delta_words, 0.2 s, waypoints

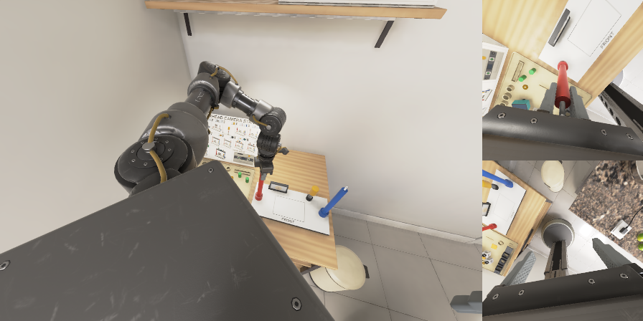R 340 298 -53, 0 100 0, 53 0 -85, 110. L 99 601 440, 0 100 0, 7 0 -100, 24. Base. Head 58 49. Camera 834, 0 75 66, 100 0 0

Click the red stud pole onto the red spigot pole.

R near 1 L up 4 tipaway 0 open 15 B500500500 E499500
